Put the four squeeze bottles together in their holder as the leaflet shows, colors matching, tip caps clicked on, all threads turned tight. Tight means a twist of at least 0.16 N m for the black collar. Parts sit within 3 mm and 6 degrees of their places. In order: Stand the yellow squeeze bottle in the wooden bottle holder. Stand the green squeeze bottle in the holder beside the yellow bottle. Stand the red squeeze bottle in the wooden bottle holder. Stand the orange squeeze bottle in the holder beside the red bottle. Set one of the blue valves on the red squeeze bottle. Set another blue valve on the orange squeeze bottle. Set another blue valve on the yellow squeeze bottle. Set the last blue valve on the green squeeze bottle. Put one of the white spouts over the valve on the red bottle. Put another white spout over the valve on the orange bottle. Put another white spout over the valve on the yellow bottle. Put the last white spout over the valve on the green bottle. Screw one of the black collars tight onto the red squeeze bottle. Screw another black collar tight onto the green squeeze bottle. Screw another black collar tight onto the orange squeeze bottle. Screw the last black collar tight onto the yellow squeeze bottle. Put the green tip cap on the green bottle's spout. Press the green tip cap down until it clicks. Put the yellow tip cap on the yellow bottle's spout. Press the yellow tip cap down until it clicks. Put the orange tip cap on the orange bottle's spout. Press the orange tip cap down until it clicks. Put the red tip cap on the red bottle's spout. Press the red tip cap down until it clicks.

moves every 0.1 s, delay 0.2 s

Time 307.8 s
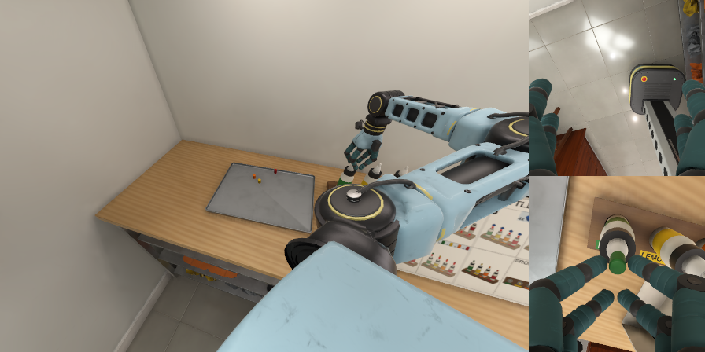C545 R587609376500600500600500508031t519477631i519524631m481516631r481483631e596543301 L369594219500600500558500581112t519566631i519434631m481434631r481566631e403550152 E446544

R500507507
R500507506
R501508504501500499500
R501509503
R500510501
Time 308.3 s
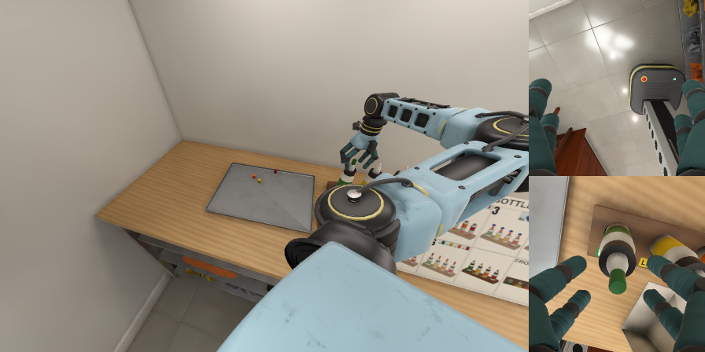C545 R587612379500600500600500508053t519466630i519534631m481534631r481465631e595544304 L369594219500600500558500581112t519566631i519434631m481434631r481566631e403550151 E446544

R500510500
R500513500
R501516499
R501519499
R501521499
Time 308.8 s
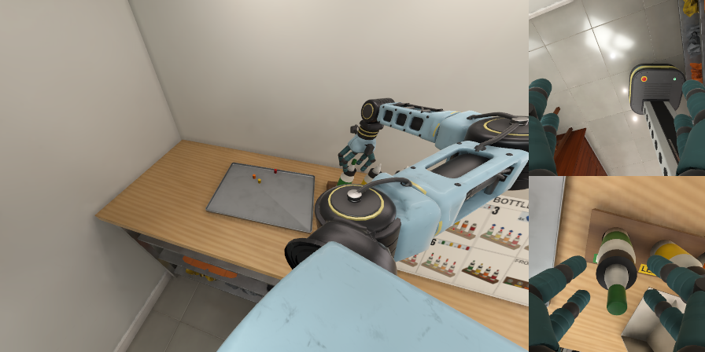C545 R587617380501600500600499508053t519466630i519535631m481535631r481465631e594545306 L369594219500600500558500581112t519566631i519434631m481434631r481566631e403550151 E446544

R500523499
R500522499
R500520499
R501516498
R501514498
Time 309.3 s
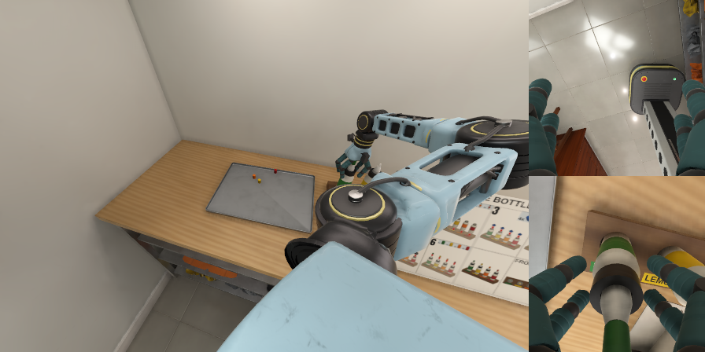C545 R587626380500600500600500508053t519466630i519535631m481535631r481465631e594547308 L369594219500600500558500581112t519566631i519434631m481434631r481566631e403550151 E446544

R501513498
R501516499
R501519500
R502519501
hold
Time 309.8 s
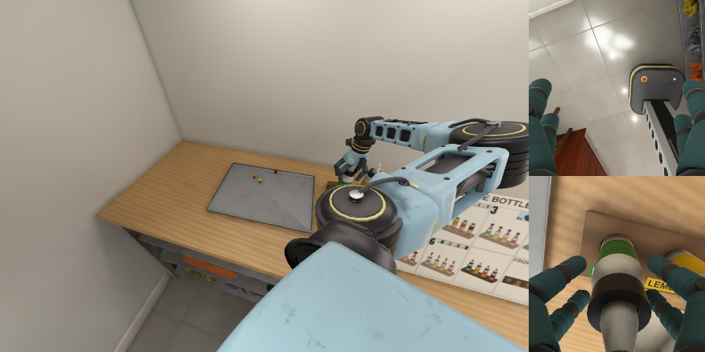C545 R588630381501600501600499508053t519466630i519535631m481535631r481465631e595548311 L370594220500600500558500581112t519566631i519434631m481434631r481566631e404550153 E446544

hold
hold
R503501501
R503485501e504497490
R502475502
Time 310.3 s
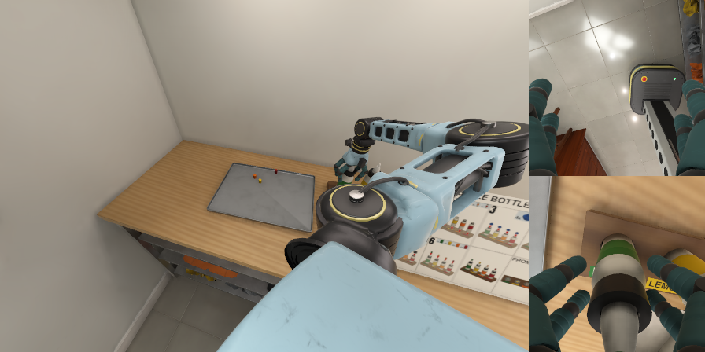C545 R588630382501600501600499508053t519466630i519535631m481535631r481465631e595549312 L370594220500600500558500581112t519566631i519434631m481434631r481566631e404550154 E446544

R501466500
R499455497
R496445497
R485443500500498500500
R472449503500495500500
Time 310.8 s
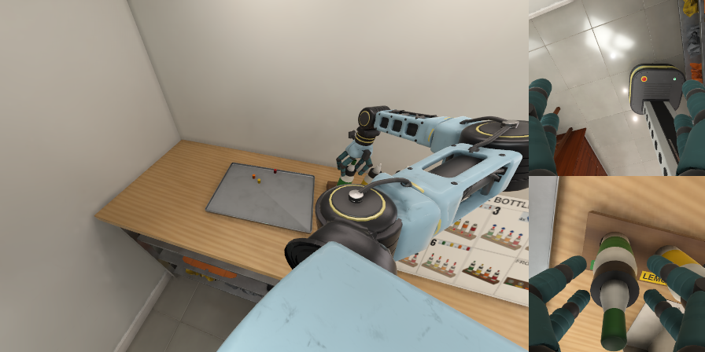C545 R587617380501600500600499508053t519466630i519535631m481535631r481465631e595545305 L369593219500600500558500581112t519566631i519434631m481434631r481566631e403550151 E446544

R455467507499492501500
R442486509499490501500
R435504509499489500500
R433515509500488500500
R434520509500489501500
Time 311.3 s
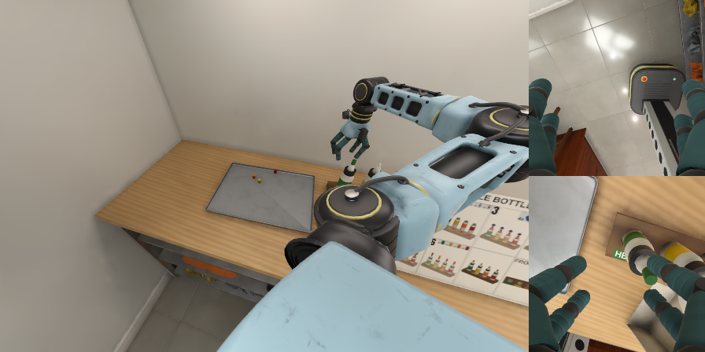C545 R572602383500600500599500517053t519466630i519535631m481535631r481465631e592542310 L369594219500600500558500581112t519566631i519434631m481434631r481566631e403550152 E446544

R434522509500489501500
R435522509500489501500
R435522509501489501500
R435522509501489501500
R435522508501489501500
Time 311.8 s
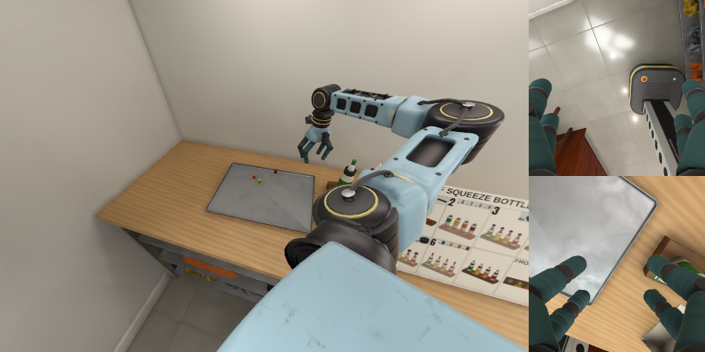C545 R543611387501600500594499533053t519466630i519535631m481535631r481465631e583547325 L369594219500600500558500581112t519566631i519434631m481434631r481566631e403550151 E446544

R435523508500489500500
R436525509500489500500
R439530509501489500500
R444536508501490501500
R454543506501492501500
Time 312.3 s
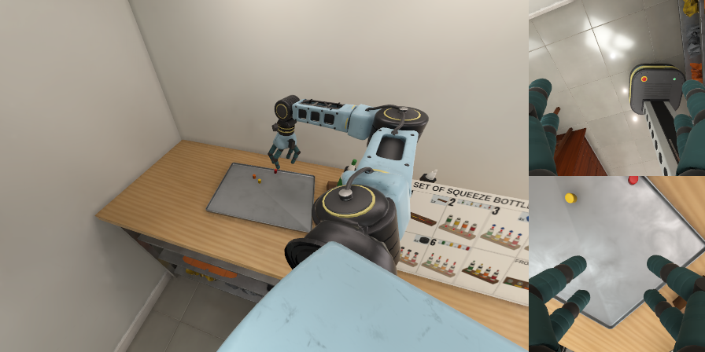C545 R516621391501600499588500548053t519466630i519535631m481535631r481465631e567557339 L370594219500600500558500581112t519566631i519434631m481434631r481566631e403550151 E446544

R465547504501494501500
R480543502
R491533501
R498519500501499500500
R501508499
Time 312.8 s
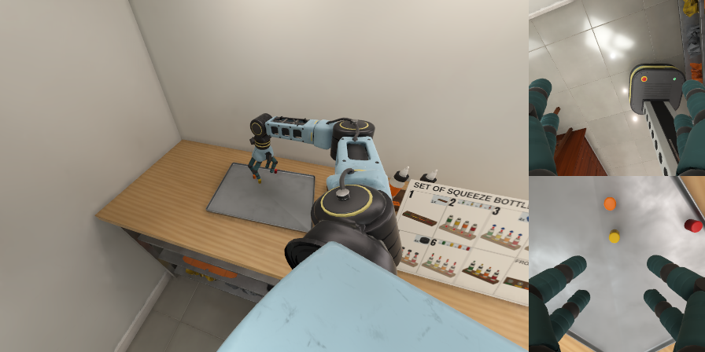C545 R499639394500600499583500556053t519466630i519535631m481535631r481465631e555567344 L370594219500600500558500581112t519566631i519434631m481434631r481566631e404550151 E446544

hold
hold
hold
R501503500t500506500i500494500m500494500r500506500
R501506500t500512500i500488500m500488500r500512500
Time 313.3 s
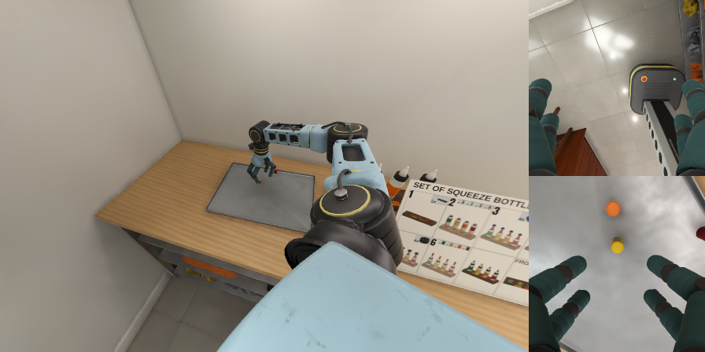C545 R499642394500600500582500557053t519466630i519535631m481535631r481465631e554567344 L370594219500600500558500581112t519566631i519434631m481434631r481566631e403550151 E446544

R501509500i500488500m500488500r500512500
R501509500t500510500i500489500m500489500r500511500
R501509500t500503500i500495499m500494499r500505499
R500509500500500501500t500503500i500496500m500496500r500504500
R500510499t500503500i500495499m500494499r500505499
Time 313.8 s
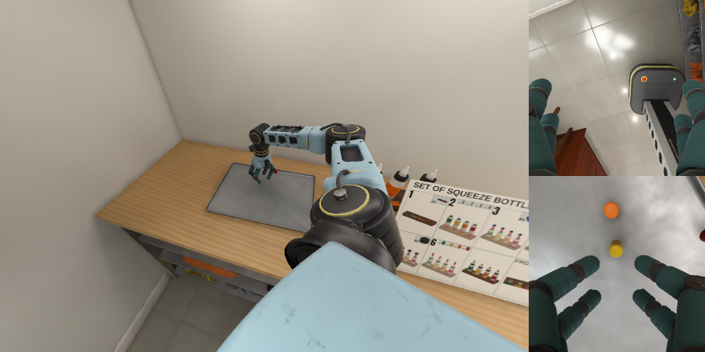C545 R499646394501600500582499557027t519479631i519522631m481521631r481478631e553569344 L370594219500600500558500581112t519566631i519434631m481434631r481566631e403550151 E446544

R501510499t500508498i500488497m500488497r500512497e495501502
R501510499t500501500i500497500m500497500r500503500
R500509499i500502501m500503501r500498501
R501509499
R501509499t500498501
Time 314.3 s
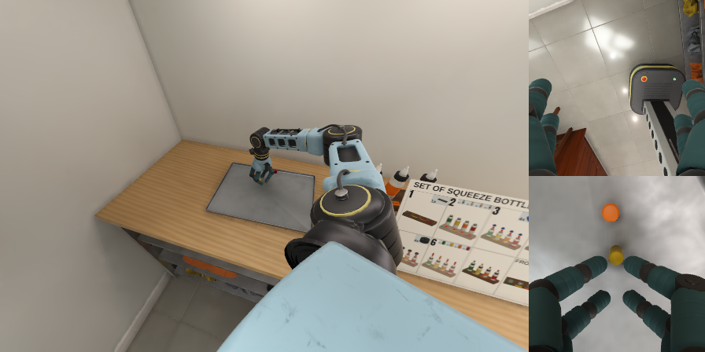C545 R499650394500600500582500557017t519482630i519515630m481515630r481484630e552569345 L370594219500600500558500581112t519566631i519434631m481434631r481566631e403550151 E446544

R501509499
R500508499
R500506499
hold
hold
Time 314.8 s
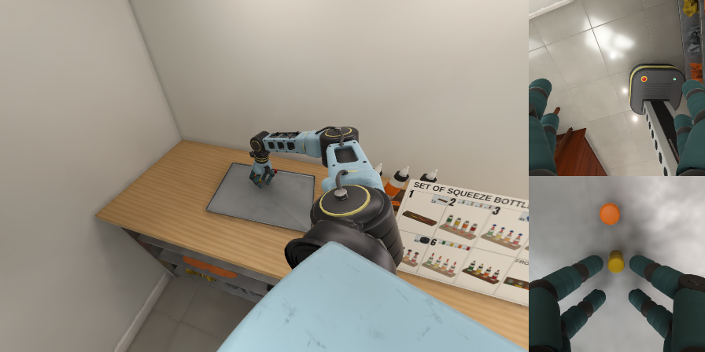C545 R499654394500600500582500557023t519480631i519519631m481519631r481481631e551571345 L370593219500600500558500581112t519566631i519434631m481434631r481566631e403550151 E446544

hold
Rt500505500i500495500m500495500r500504500
hold
Rt500505500m500495500r500505500
Rt500505500i500495500m500495500r500505500
Rt500505500i500495500m500495500r500505500
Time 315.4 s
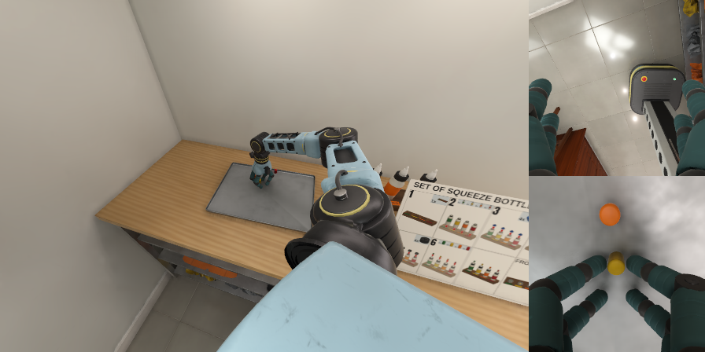C545 R499654394500600500582500557014t519485631i519515631m481515631r481484631e551571345 L370594219500600500558500581112t519566631i519434631m481434631r481566631e403550151 E446544

Rt500500499i500501500m500495500r500505500
Rt500499499i500500499m500495500r500505500
Ri500500499m500495500r500505500
Rm500495500r500505500
Rm500495500r500505500
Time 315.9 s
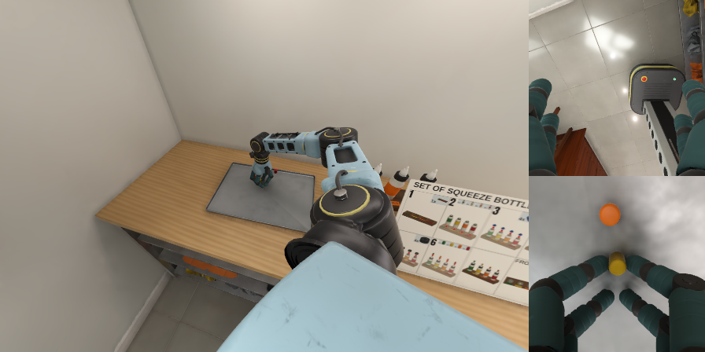C545 R499654395500600500582500557014t519485631i519515631m481509631r481491631e551571345 L370594219500600500558500581112t519566631i519434631m481434631r481566631e404550151 E446544

Rt500503499i500495498m500496498r500504498
Rt500508497i500487495m500489494r500511494
Rt500513495i500481492m500482490r500518490
Ri500481492m500482490
Ri500482492
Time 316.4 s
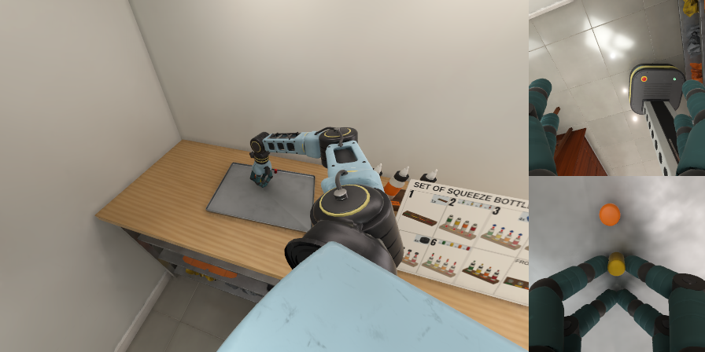C545 R499654394500600500582500557010t519487630i519513630m481505631r481494630e551571345 L370594219500600500558500581112t519566631i519434631m481434631r481566631e404550151 E446544

hold
R501498499
R501490499
R505480498
R518470493
R534465487
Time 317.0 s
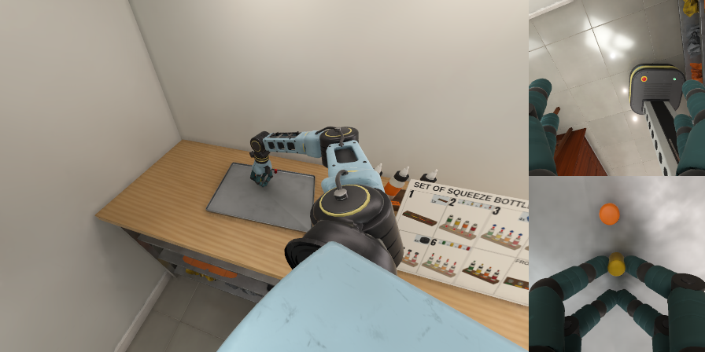C545 R499652394500600500582500557009t519487630i519512630m481505630r481494630e552570345 L370594219500600500558500581112t519566631i519434631m481434631r481566631e404550151 E446544

R547463482
R555464480
R558465479
R559465479
R560465478
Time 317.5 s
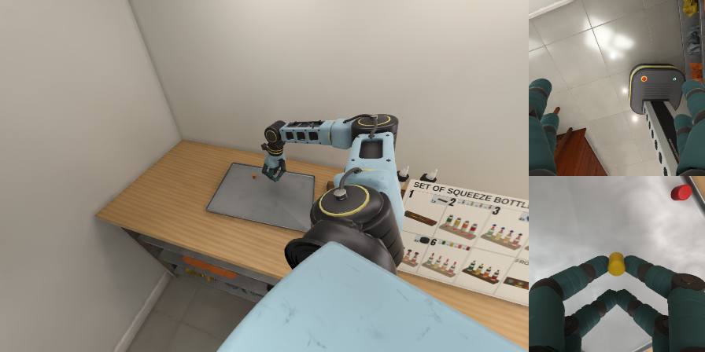C545 R517637388499600501582500557009t519487630i519512630m481505630r481494630e570557337 L370593219500600500558500581112t519566631i519434631m481434631r481566631e403550151 E446544

R560465478e537469461
R560465478e534473458
R560465478
R560465478
R560466478
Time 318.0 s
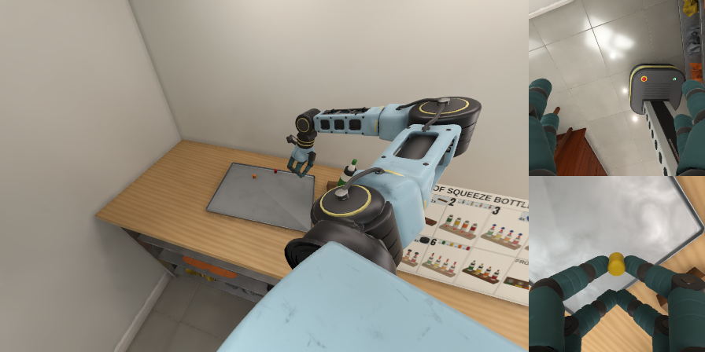C545 R542622380499600501582500557009t519487630i519512630m481505630r481494630e586543320 L370593219500600500558500581112t519566631i519434631m481434631r481566631e403550151 E446544

R560466479
R561467480
R562468482
R564470484
R566473488e508499470
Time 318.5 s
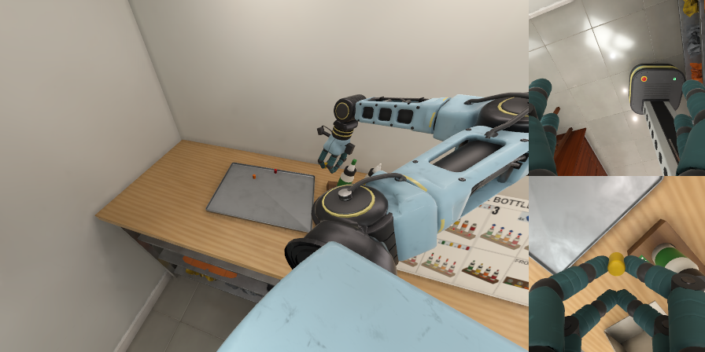C545 R567608371499600501582500557009t519487630i519512630m481505630r481494630e594535301 L369594219500600500558500581112t519566631i519434631m481434631r481566631e403550152 E446544

R568477492
R569483498
R570490504500500499500
R568497508
R562503511
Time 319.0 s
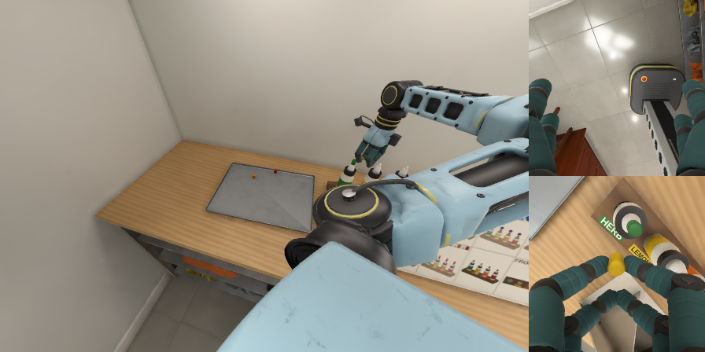C545 R595600369499600500582501557009t519487630i519512630m481505630r481494630e596536293 L369594219500600500558500581112t519566631i519434631m481434631r481566631e403550152 E446544

R545511508
R527516505
R512513502
hold
hold
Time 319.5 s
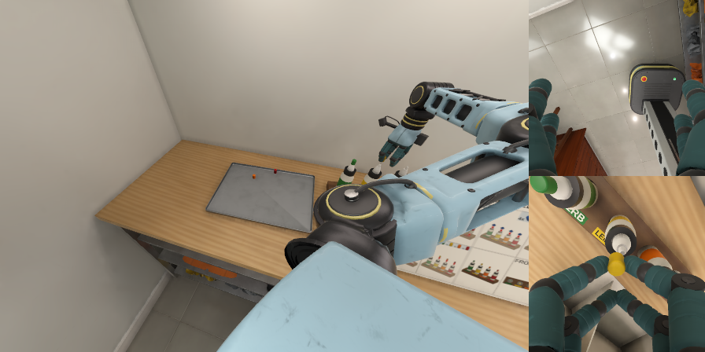C545 R613604372499600500582501557009t519487630i519512630m481505630r481494630e596540298 L369594219500600500558500581112t519566631i519434631m481434631r481566631e403550151 E446544

R500500499
hold
hold
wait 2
R500501500
R500503501
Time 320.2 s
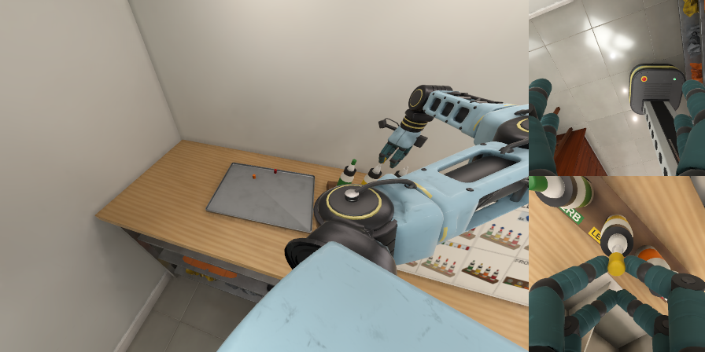C545 R613604372500600500582500557009t519487630i519512630m481505630r481494630e596540298 L369594219500600500558500581112t519566631i519434631m481434631r481566631e403550151 E446544

R500504501
R501505500
R501505500
R501506499
R500506499
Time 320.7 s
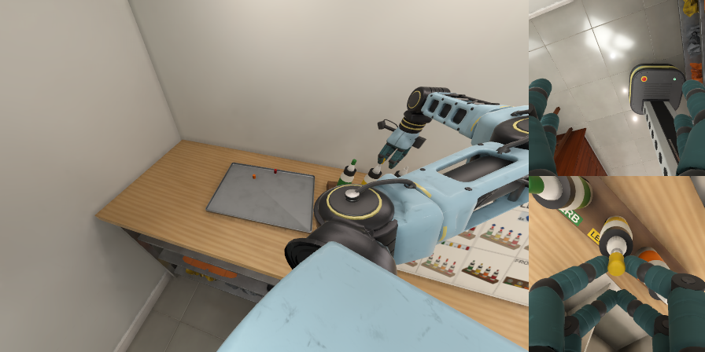C545 R613606373500600500582500557009t519487630i519512630m481505630r481494630e596541299 L369594219500600500558500581112t519566631i519434631m481434631r481566631e403550151 E446544

R500506499
R500505499
R500505499
hold
hold
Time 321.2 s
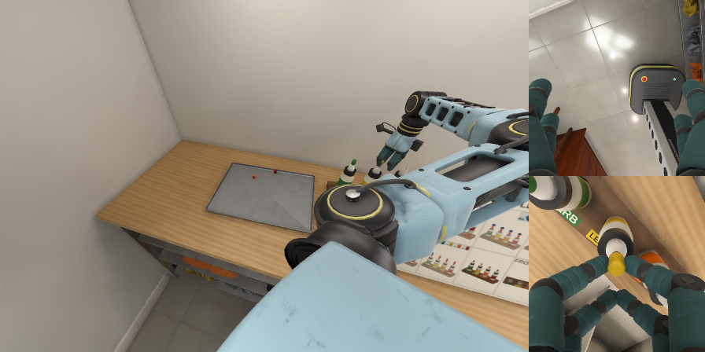C545 R613609373500600500582500557009t519487630i519512630m481505630r481494630e596542299 L369594219500600500558500581112t519566631i519434631m481434631r481566631e403550151 E446544

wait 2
Rt500506498i500491497m500491496r500509496
Rt500499500i500499500m500501500r500501500
Rt500498500i500502500m500502500r500498500
R500500499t500496500i500504500m500504500r500496500
R499501501t500490500i500511500m500515500r500485500
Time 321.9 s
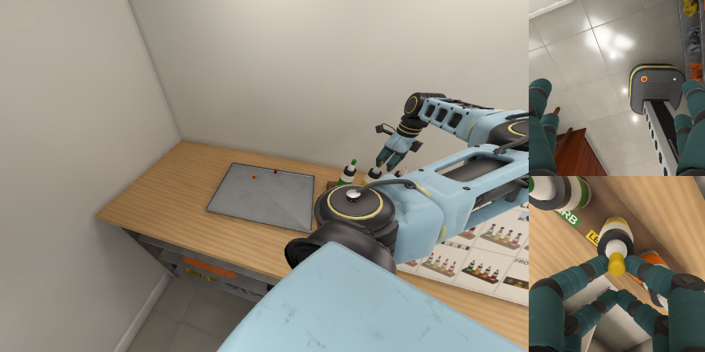C545 R613609373500600500582500557011t519486630i519513631m481507631r481494631e596542299 L369594219500600500558500581112t519566631i519434631m481434631r481566631e403550152 E446544

R497504503t500477500i500523500m500527500r500473500
R495505505t500482500i500518500
R495507506r500483500
R495507506
R496508505t500500501
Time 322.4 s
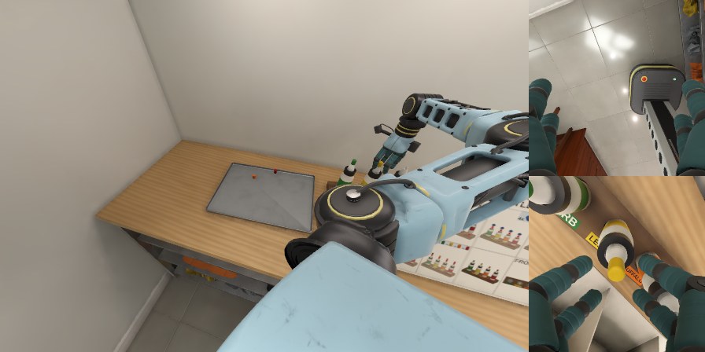C545 R612611374500600500582500557050t519466631i519532631m481530631r481470631e596543301 L369594219500600500558500581112t519566631i519434631m481434631r481566631e403550152 E446544

R497509503
R498510501
R500511500
R500512499
R500516499
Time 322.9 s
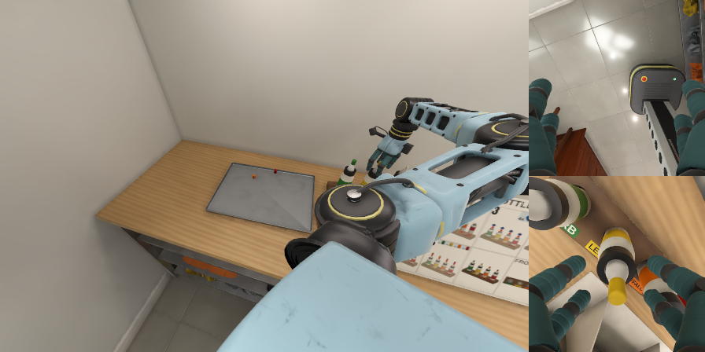C545 R611615376500600500582500557054t519465631i519535631m481535631r481466631e595545303 L369594219500600500558500581112t519566631i519434631m481434631r481566631e403550151 E446544

R500520499
R500523499
R501524499
R501522499
R501520499
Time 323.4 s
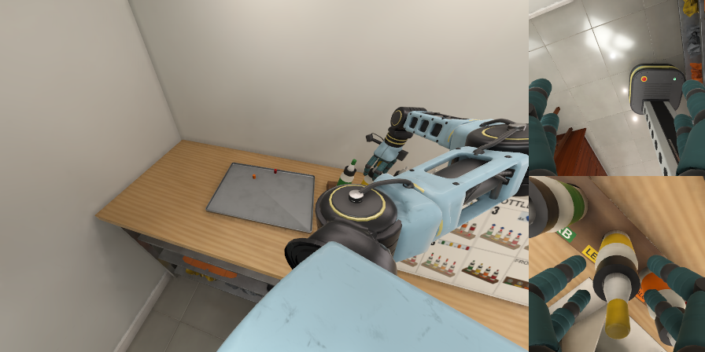C545 R611623376500600500582500557054t519465631i519535631m481535631r481466631e595548304 L369594219500600500558500581112t519566631i519434631m481434631r481566631e403550151 E446544

R500517499
R500515499
R500514498
R500517499 L501500500
hold
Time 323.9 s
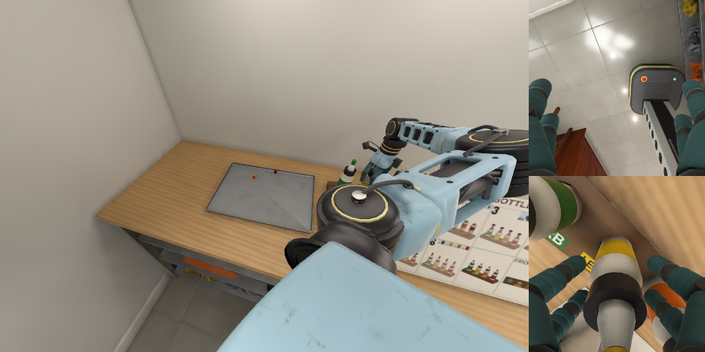C545 R611629377500600501582500557054t519465631i519535631m481535631r481466631e596550306 L369594219500600500558500581112t519566631i519434631m481434631r481566631e403550152 E446544

R503516502
hold
R503516502
R502516502499500500500
hold
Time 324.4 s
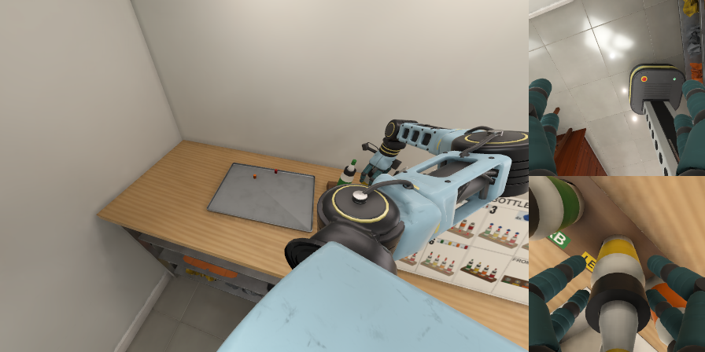C545 R612630378500600501582499557054t519465631i519535631m481535631r481465631e596551308 L370594220500600500558500581112t519566631i519434631m481434631r481566631e404550154 E446544

hold
hold
R502500501
R502485501
R502474501
R501465500
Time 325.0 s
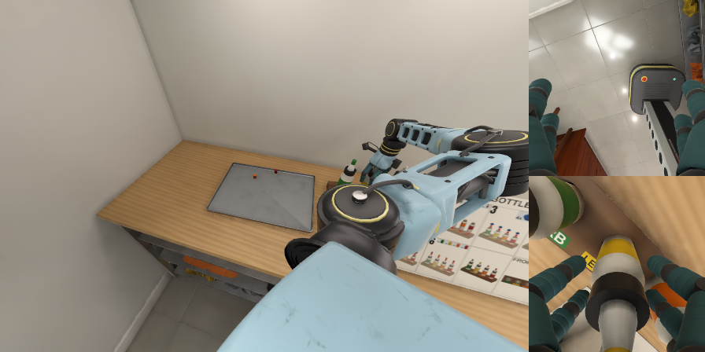C545 R611628377500600500582500557054t519465631i519535631m481535631r481465631e596550307 L370594220500600500558500581112t519566631i519434631m481434631r481566631e403550153 E446544

R498454498
R496445499
R485443508
R472450518
R457466529
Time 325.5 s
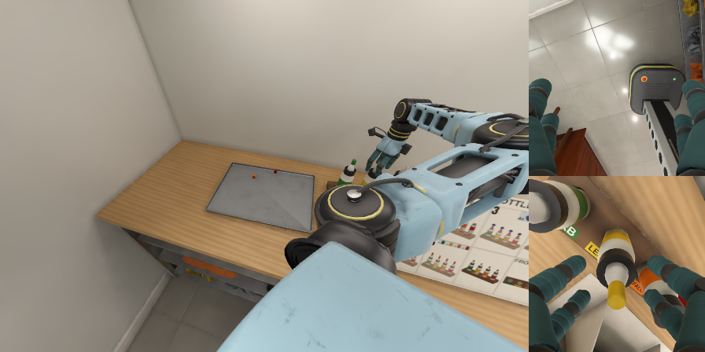C545 R610609377500600500583499556054t519465631i519535631m481535631r481465631e595543303 L369594219500600500558500581112t519566631i519434631m481434631r481566631e403550152 E446544

R447482534
R439497534
R436506529
R434513523
R433517517
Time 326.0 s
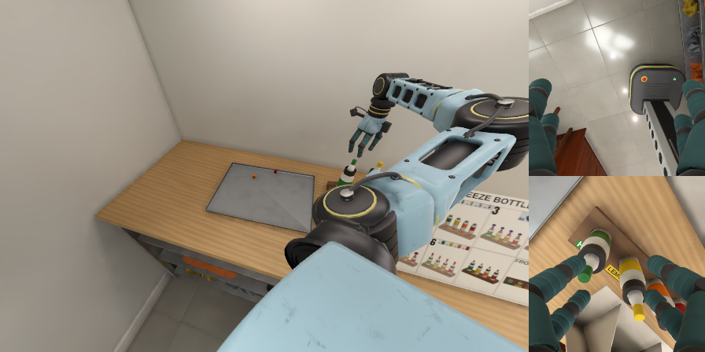C545 R588602390500600500583500556054t519465631i519535631m481535631r481465631e589541314 L369594219500600500558500581112t519566631i519434631m481434631r481566631e403550151 E446544

R433520513
R433522510
R433524508
R434525506
R434525505
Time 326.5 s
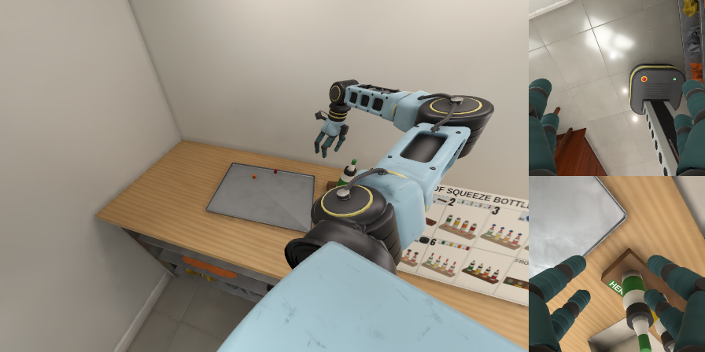C545 R559610397501600500583500556054t519465631i519535631m481535631r481465631e583545325 L369594219500600500558500581112t519566631i519434631m481434631r481566631e403550151 E446544

R434526504
R434526503
R434526503
R434525504
R434526504
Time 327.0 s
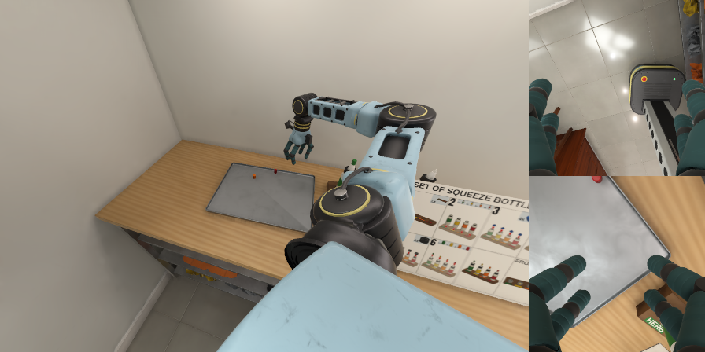C545 R531622399500600500583500556054t519465631i519535631m481535631r481465631e572554336 L370594219500600500558500581112t519566631i519434631m481434631r481566631e403550151 E446544

R434526504
R435526504
R437526503
R443527503
R460527502
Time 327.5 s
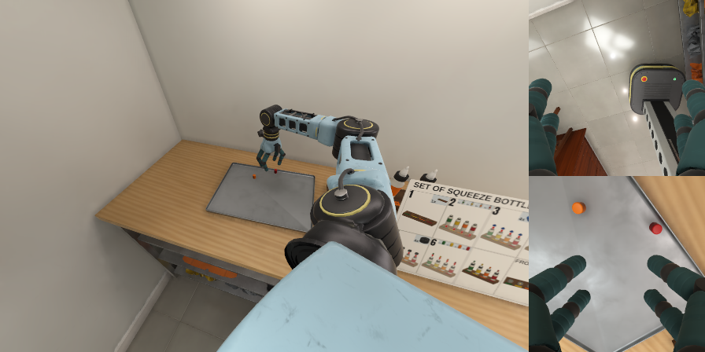C545 R503633402500600499583500556054t519465631i519535631m481535631r481465631e553567345 L370594219500600500558500581112t519566631i519434631m481434631r481566631e403550151 E446544

R477524501
R492516500
R499508499
R501502499
hold
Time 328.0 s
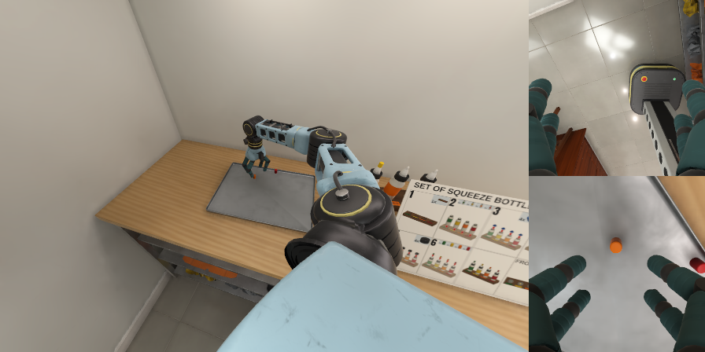C545 R493642402500600500583500556054t519465631i519535631m481535631r481465631e543573346 L370594219500600500558500581112t519566631i519434631m481434631r481566631e404550151 E446544

hold
R500502499t500506500i500494500m500494500r500506500
R500505499t500512500i500488500m500488500r500512500e496499501
R500508499t500512500i500488500m500488500r500512500
R500509499i500489500m500489500r500511500
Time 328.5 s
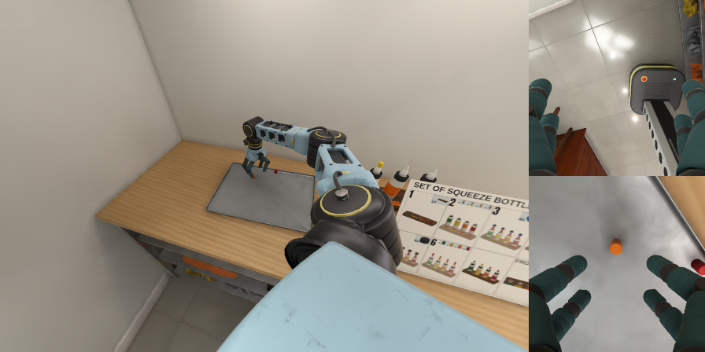C545 R493643402500600500582500557045t519470632i519531631m481531631r481469631e543573346 L370594219500600500558500581112t519566631i519434631m481434631r481566631e404550151 E446544

R501510499t500505499i500494499m500494499r500506499
R501510499t500504500i500496500m500496500r500504500
R500509499t500505499i500495499m500495499r500506499
R500509499t500509497i500488496m500488496r500512496
R501509499t499500500i500500501m500499500r500500501
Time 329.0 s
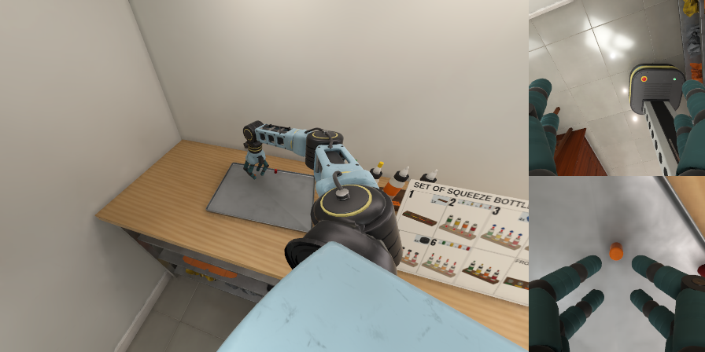C545 R492647402500600500582500557024t519480631i519520631m481520631r481480631e541574346 L370594219500600500558500581112t519566631i519434631m481434631r481566631e404550151 E446544

R501510499t500498501i500502501m500502501r500497501
R501509499
R500509499
R501509499
R500509498
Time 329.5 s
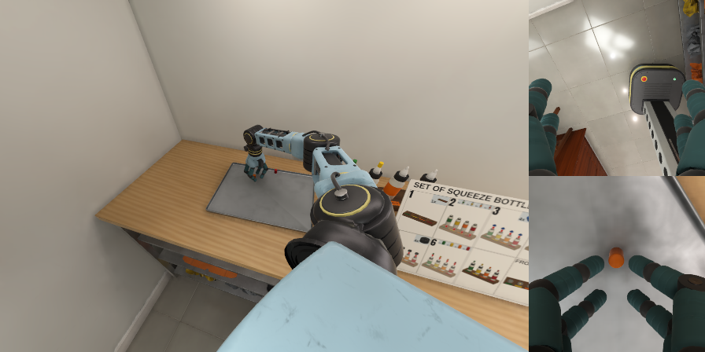C545 R492652402500600500583500556022t519481631i519519631m481519631r481481631e540575346 L370594219500600500558500581112t519566631i519434631m481434631r481566631e404550151 E446544

hold
R501502499
hold
hold
hold
Rt500505500i500496500m500495500r500505500
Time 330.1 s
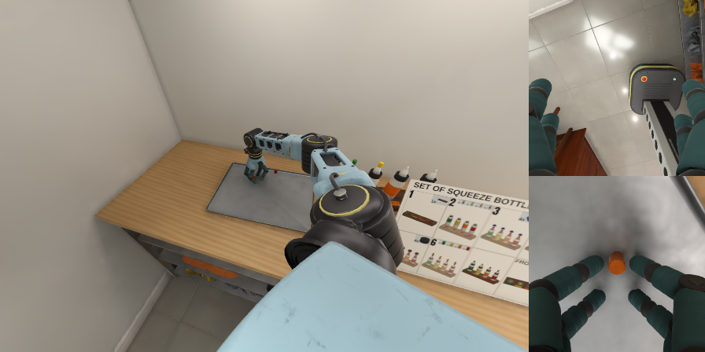C545 R492654402500600500582500557022t519481631i519519631m481519631r481481631e539577346 L370594219500600500558500581112t519566631i519434631m481434631r481566631e404550151 E446544

hold
Rt500506500i500496500r500505500
Rt500506500i500496500m500495500r500505500
Rt500506500i500496500m500495500r500505500
Rt500500499i500501500r500505500
Rt500499499m500495500r500505500
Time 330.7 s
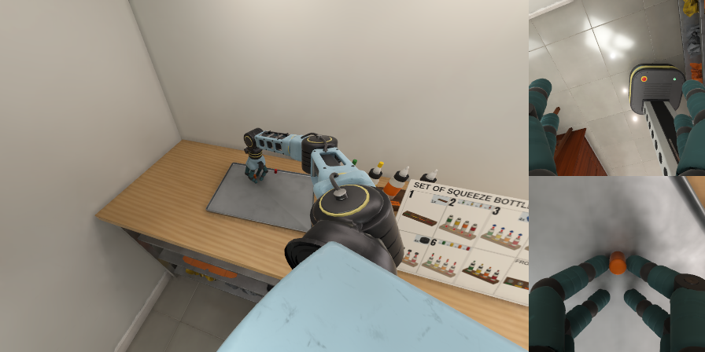C545 R492654402500600500583500557012t519487632i519516631m481513631r481487631e539577346 L370594219500600500558500581112t519566631i519434631m481434631r481566631e404550151 E446544

Ri500500499m500495500r500505500
Rm500495500r500505500
Rm500497500r500503500
Rt500505499i500492498m500494497r500507497
Rt500510496i500484494m500487492r500514492
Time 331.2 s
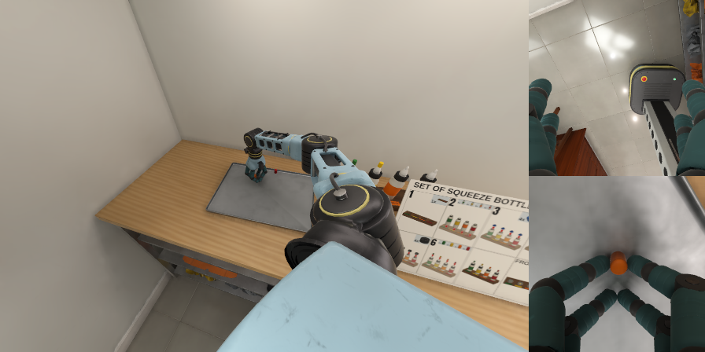C545 R492654402500600500583500556014t519487631i519516631m481507631r481493631e539577346 L370594219500600500558500581112t519566631i519434631m481434631r481566631e404550151 E446544

Rt500513494i500480491m500482489r500518489
Ri500481492
R500498499m500483491
R501490499r500517491
R503481498
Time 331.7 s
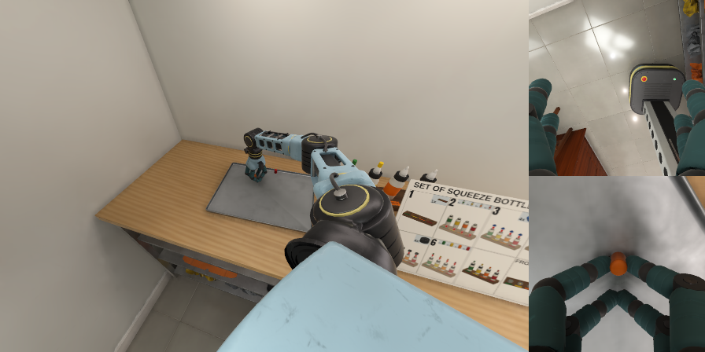C545 R492654402500600500583500557009t519489630i519514630m481506630r481495630e539577346 L370594219500600500558500581112t519566631i519434631m481434631r481566631e404550151 E446544

R516471493500501500500t500511496
R529464486
R543461480500502500500
R550460477
R554461476499502500500
